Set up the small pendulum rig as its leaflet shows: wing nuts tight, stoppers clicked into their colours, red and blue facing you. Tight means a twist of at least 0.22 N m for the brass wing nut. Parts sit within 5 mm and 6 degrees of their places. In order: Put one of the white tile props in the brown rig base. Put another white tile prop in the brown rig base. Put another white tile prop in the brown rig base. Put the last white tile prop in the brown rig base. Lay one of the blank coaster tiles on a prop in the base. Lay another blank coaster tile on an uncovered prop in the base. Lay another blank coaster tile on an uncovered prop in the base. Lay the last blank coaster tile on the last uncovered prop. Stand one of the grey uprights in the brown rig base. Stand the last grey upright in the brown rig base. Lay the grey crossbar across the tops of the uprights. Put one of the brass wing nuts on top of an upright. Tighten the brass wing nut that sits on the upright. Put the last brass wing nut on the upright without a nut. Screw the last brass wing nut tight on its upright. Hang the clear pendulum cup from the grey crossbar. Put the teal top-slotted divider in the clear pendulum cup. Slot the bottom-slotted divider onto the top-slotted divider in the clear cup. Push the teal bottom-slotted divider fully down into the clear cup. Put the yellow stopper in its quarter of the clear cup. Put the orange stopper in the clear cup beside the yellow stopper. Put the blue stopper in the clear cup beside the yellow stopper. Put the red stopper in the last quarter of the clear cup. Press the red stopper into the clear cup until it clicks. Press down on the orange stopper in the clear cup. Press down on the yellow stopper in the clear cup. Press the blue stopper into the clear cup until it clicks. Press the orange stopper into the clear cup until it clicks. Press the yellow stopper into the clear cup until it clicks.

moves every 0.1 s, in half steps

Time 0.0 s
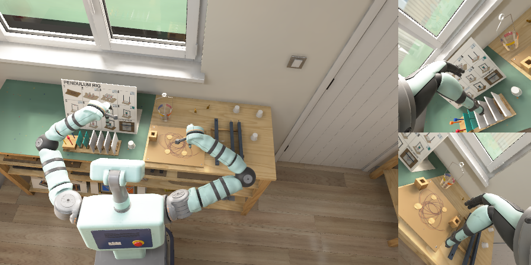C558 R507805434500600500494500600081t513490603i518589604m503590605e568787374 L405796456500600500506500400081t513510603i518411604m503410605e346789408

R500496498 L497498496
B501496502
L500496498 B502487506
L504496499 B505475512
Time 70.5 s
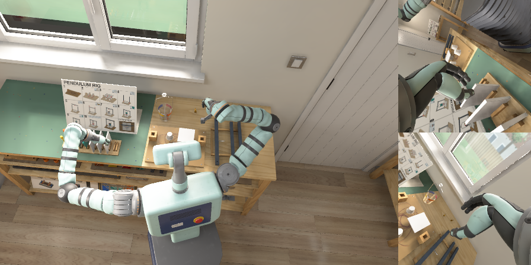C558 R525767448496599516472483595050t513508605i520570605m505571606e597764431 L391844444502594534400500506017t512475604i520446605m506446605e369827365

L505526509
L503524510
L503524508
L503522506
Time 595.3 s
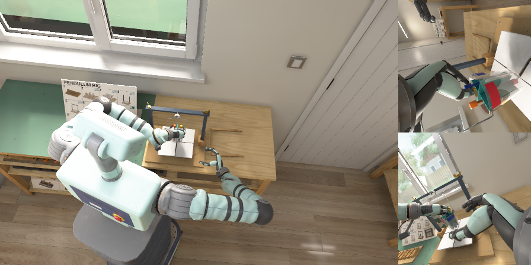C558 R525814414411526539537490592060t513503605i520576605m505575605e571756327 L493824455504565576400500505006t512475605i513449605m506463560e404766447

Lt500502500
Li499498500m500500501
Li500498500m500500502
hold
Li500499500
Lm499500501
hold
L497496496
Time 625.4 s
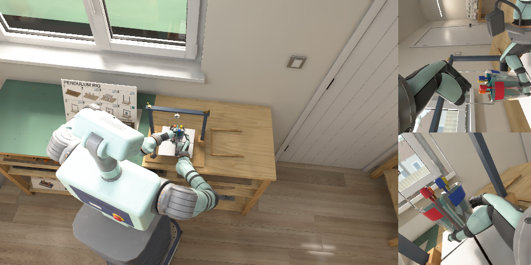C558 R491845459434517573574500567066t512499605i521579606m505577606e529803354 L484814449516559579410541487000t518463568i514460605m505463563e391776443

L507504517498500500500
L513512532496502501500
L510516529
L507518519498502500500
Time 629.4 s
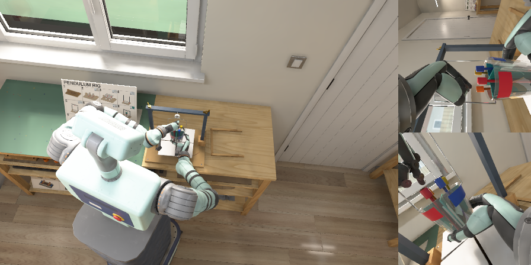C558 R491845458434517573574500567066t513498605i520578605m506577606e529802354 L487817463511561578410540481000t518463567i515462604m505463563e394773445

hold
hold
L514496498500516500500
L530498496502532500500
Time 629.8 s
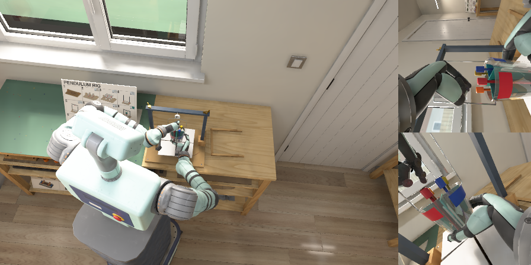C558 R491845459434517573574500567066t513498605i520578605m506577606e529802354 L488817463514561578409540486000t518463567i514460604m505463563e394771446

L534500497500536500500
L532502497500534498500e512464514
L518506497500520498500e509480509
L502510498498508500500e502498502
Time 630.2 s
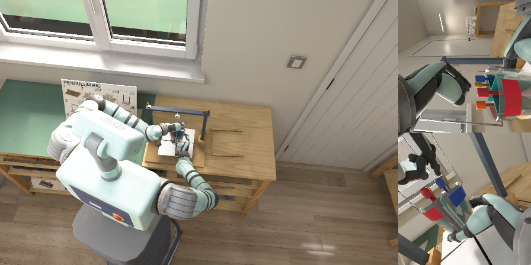C558 R491845459434517573574500567066t513498605i520578605m506577606e529802354 L495818462531560573409540506000t518463567i514460604m505463563e397765448

L492508497
L488504498
L489508496i499497501
L495512497
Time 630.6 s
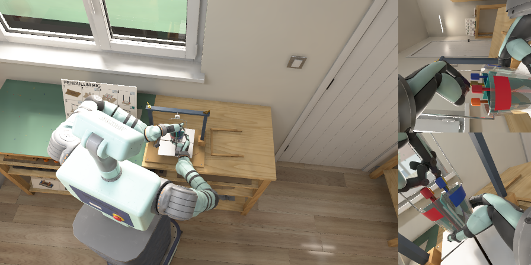C558 R490845458434517573574500567066t513498605i520578605m506577606e529803354 L493820462532561573409540507000t518463567i514457605m505463563e395766448

L498516498i500498501
L500516498i500503499
L500514498
L498510500i502510498
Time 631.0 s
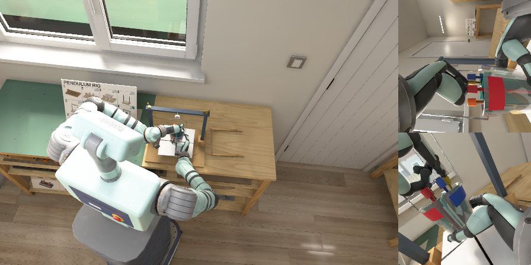C558 R490845458434517573574500567066t513498605i520577605m506576606e528803354 L493822462533560573409541507000t518463567i512448607m505463563e395768447

L498498502i502512497
L500486502i502514497
L500476502500500502500i502513497
L498474500i502509497
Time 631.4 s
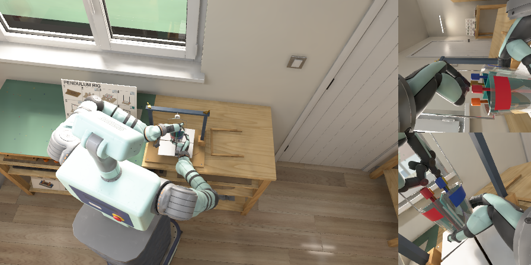C558 R491845459434517573574500567066t513498605i520577605m506576606e529803354 L493819462532561572409540507000t518463567i514459605m505463563e394766448

L498480498i501506498
Li499500500
L500496498i499497501
Li500498501
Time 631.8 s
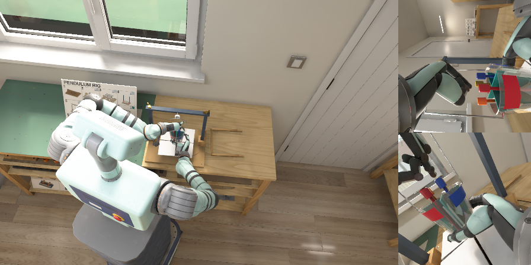C558 R491845458434517573574500567066t513498605i520577605m506576606e529803354 L493817462532561573408540507000t518463567i515462604m505463563e394764449

Li500498501
L499496494
L499496478500494500500e508506497
L499498464500488500500e513518490
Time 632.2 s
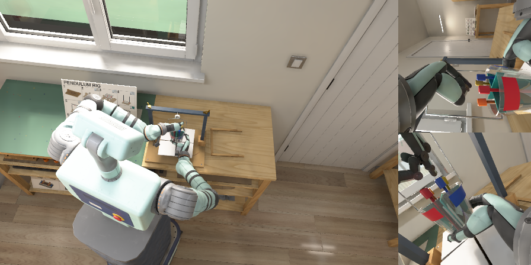C558 R491845459434517573574500567066t513498605i520577605m506576606e529803354 L493817461531561573408540505000t518463567i515460604m505463563e395765449

L499504466500490500500
L498508476502494500500
R500498498 L498512486
L497512496
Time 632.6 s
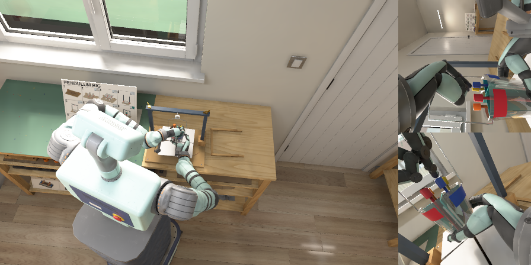C558 R491845458434517573574500567066t513498605i520577605m506576606e528802354 L493819455527561575408540501000t518463567i515460604m505463563e396770446

L498512498
L497514496
L497516496498500500500
L500518498
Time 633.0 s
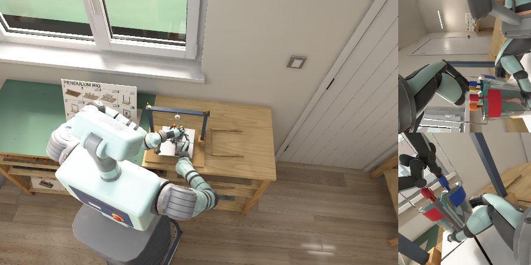C558 R490845458434517573574500567066t513498605i520577605m506576606e528802354 L493821455527560575409540501000t518463567i514454606m505463563e396771445

Li501505499
L498510500
L498496502i501508498
L498478502i501509497e499482510
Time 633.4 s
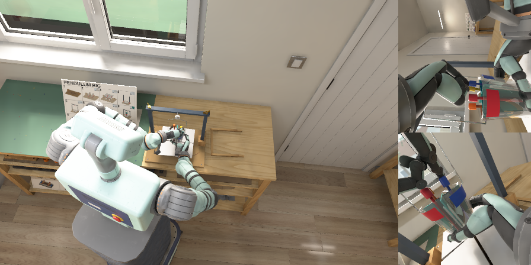C558 R490845458434517573574500567066t513498605i520577605m506576606e528802355 L492821455527561575409540500000t518463567i513454606m505463563e396772445

L491468493i501508497e492480511
L479466481i501505498e481486509
L468470472i500502500e474494504
L465478469i500500501e474500502
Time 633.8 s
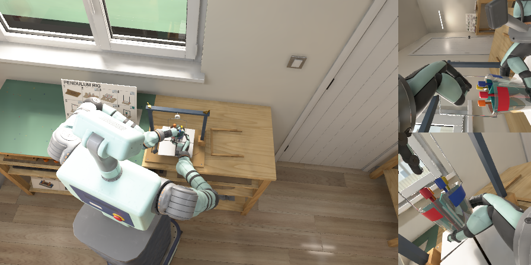C558 R491845458434517573574500567066t513498605i521577605m506576606e529803354 L489815452527561574408540500000t518463567i515463603m505463563e392769447

L477486479i500499501
Li500498501
hold
hold
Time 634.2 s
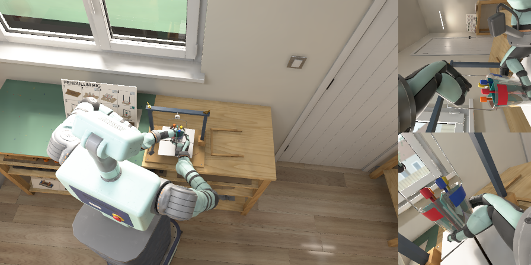C558 R491845458434517573574500567066t513498605i520577605m506576606e529803354 L486814450527561574408540500000t518463567i515460604m505463563e390769447

hold
hold
hold
hold
L501504518502492500500
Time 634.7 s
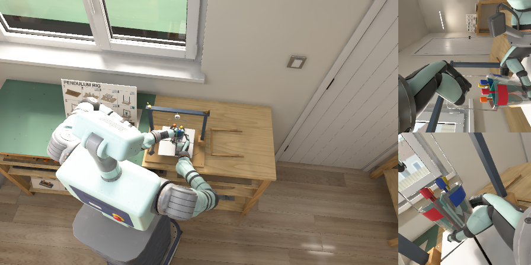C558 R491845458434517573574500567066t513498605i520577605m506576606e529803354 L486814450527561574408540500000t518463567i515460605m505463563e390769447

L502510540502482502500
L501510548502480502500
Rt502514501m499495499 L501510546502480502500
L502510538502484500500e515508494
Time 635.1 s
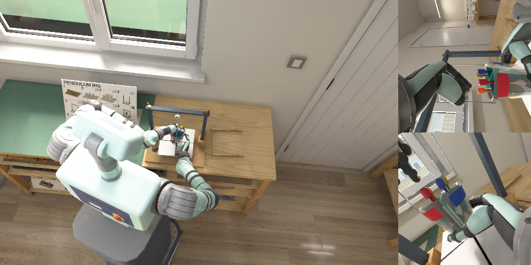C558 R491845459434517573574500567066t513498605i520577605m506576606e529803354 L486816460515560578409539488000t518463567i515460605m505463563e392772446

L500512528502488500500e516506496
L500512514502492500500
L498512502
L499506494
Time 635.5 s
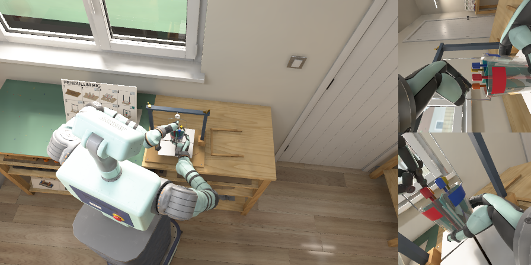C558 R491845458434517573574500567066t514498605i520577605m505576605e529803354 L486820464511559580410539483000t518463567i515460605m505463563e394774445

L503502490
L502500488
L503498490
L501498494
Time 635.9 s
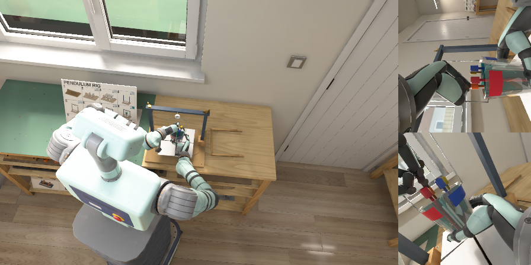C558 R491845458434517573574500567066t514498605i520577605m505576605e529803354 L487820462511559580410539483000t518463567i515459605m505463563e395775444

Li499500500
hold
Li500501500
L500498498
hold
Rt500514501m500496500
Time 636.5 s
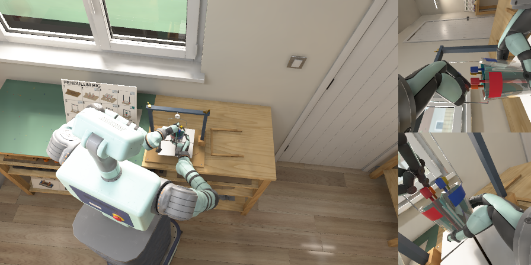C558 R491845458434517573574500567066t514498605i520577605m505576605e529803354 L487820462511559580410539483000t518463567i514459605m505463563e395775444

L498504498
L498510498
L498514498i500502499
L498516498
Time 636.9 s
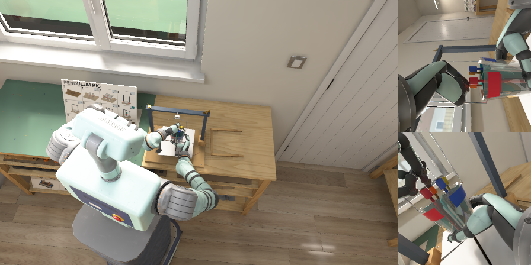C558 R491845458434517573574500567066t512498605i520577605m505577605e529803354 L487821462511559580410540483000t518463567i513454606m505463563e395776443

L498516498i500505499
L498510500i501508498
L498500502i501511497
L498488502i502512497e501486508
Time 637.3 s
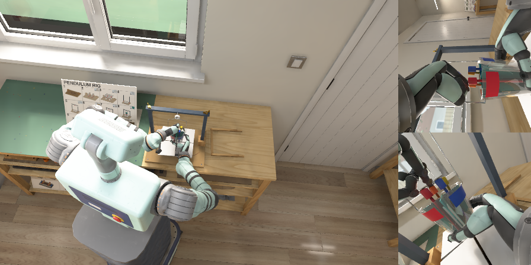C558 R491845458434517573574500567066t512498605i520577605m505577605e529803354 L487821461511559580410540483000t518463567i513453607m505463563e395776443

L500478502i502510497
L500474502i502509497
L500480498i500503499
Li499498501
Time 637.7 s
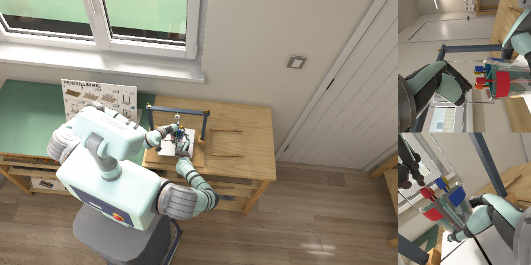C558 R491845459434517573574500567066t513498605i520577605m505577605e529803354 L487818462511559580410539483000t518463567i515464603m505463563e394773445

Li499498501
Li500498501
Li500498501
hold
L502498498500502500500
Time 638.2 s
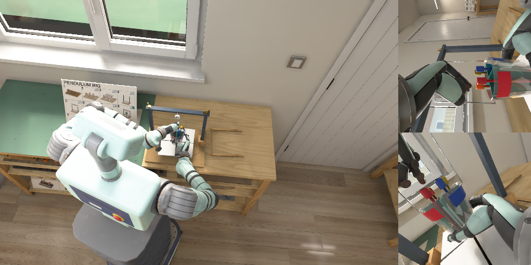C558 R491845458434517573574500567066t513498605i520577605m505577605e529803354 L487817462511559580410539483000t518463567i515460605m505463563e395773445

L514496496500516500500
L528496496500530500500
L532498495498536500500
L530500496498534500500
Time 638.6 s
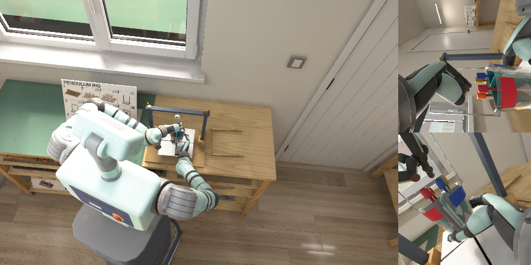C558 R491845458434517573574500567066t513498605i520577605m505577605e529803354 L493817461525559576408539500000t518463567i515460605m505463563e396768447

L518506497498522500500e509478509
L506510499e508492503
L498510498500502500500
L492504499
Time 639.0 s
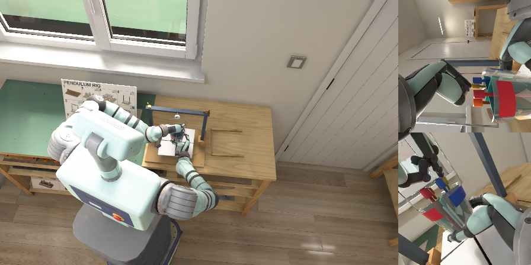C558 R491845458434517573574500567066t513498605i520577605m505577605e529803354 L495820461532560573408539508000t518463567i515459605m505463563e397766448

L488500500
L488500500
Li500501500
hold
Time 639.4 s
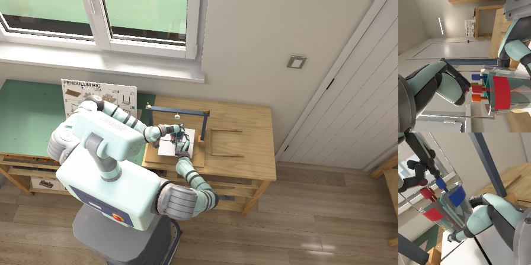C558 R491845458434517573574500567066t512498605i520577605m505577605e529803354 L493820461532560573408539509000t518463567i515458605m505463563e395766448

Li500502499
hold
hold
L498504498
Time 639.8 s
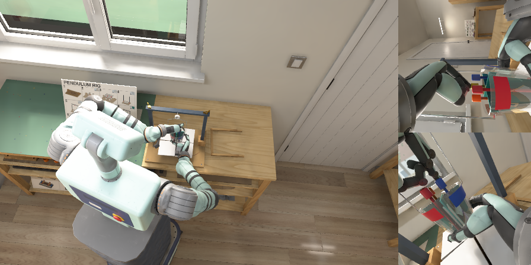C558 R491845458434517573574500567066t512498605i520577605m505577605e529803354 L493820461532560573408539508000t518463567i515461604m505463563e395766448

L498508498
Rt503514501 L498512498
L498514500i499499500
L498518500i499499500
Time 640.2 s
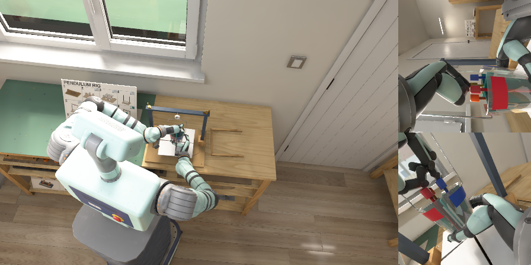C558 R490845458434517573574500567066t513498605i520577605m505577605e529803354 L493821461533559574409540509000t518463567i514458605m505463563e395767448

L500520500
hold
L500514500i500504499
L500498502i501505498
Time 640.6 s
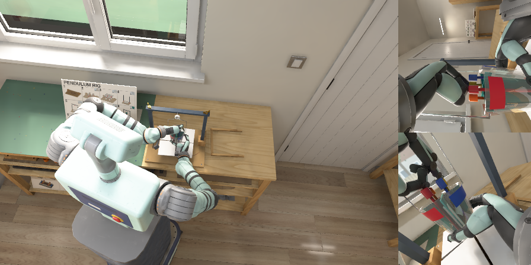C558 R490845458434517573575500567066t513498605i520577605m505577605e528803354 L493821461533559574409540509000t518463567i514455606m505463563e395768448

L500482502i501506498
L497474492i501508497e495480509
L489470477i501504499e491482507
L480474462i500500501e484494502
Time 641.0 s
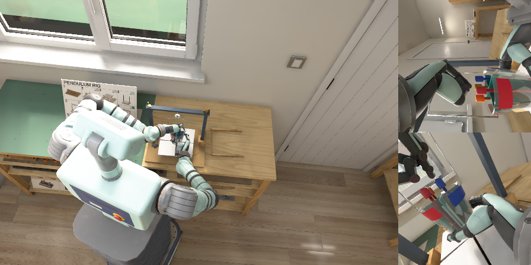C558 R491845459434517573574500567066t514498605i521577605m505577605e529803354 L492817459532560573408539508000t518463567i515462604m505463563e393764449

L473480455e482502499
L473484453
Rt500513501 L477486457
L486492474
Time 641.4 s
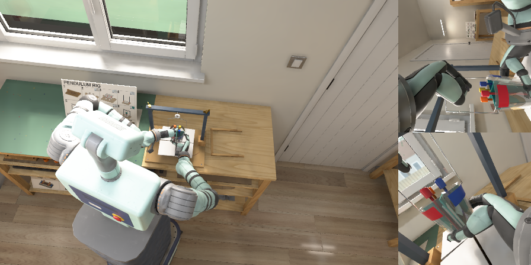C558 R491845458434517573574500567066t514498605i520578605m505577605e528802354 L486814449532560573408539508000t518463567i515462604m505463563e389766448

hold
hold
hold
hold
R500494498
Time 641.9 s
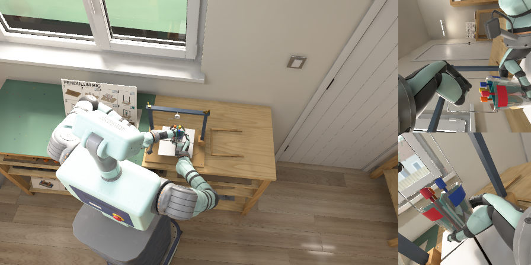C558 R491845458434517573574500567066t513498605i520577605m505577605e529802354 L486814449532560573408539508000t518463567i515462604m505463563e389766448

R500490498
R500490502
R501492504
R498494502
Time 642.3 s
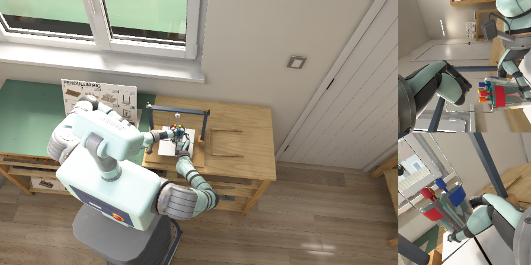C558 R491844459434517573574500567066t513498605i520577605m505577605e529802354 L486814449532560573408539508000t518463567i515462604m505463563e389766448

hold
hold
R500496498
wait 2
R500498498500498498500
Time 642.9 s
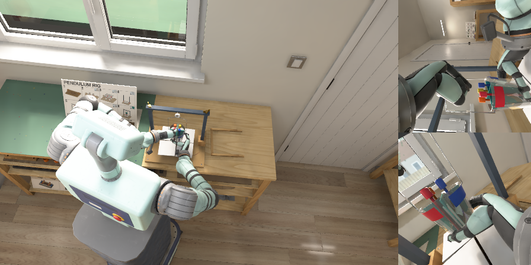C558 R491844459434517573574500567066t513498605i520577605m505577605e529802354 L486814449532560573408539508000t518463567i515462604m505463563e389766448

R500500498
R500500498
R500500498
R500502498
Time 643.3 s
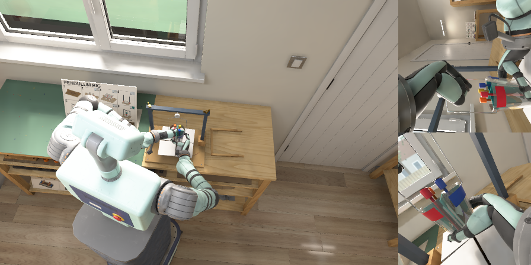C558 R491844459434518573574499567066t513498605i520577605m505577605e529802355 L486814449532560573408539508000t518463567i515462604m505463563e389766448

hold
R498498498
hold
R500498498
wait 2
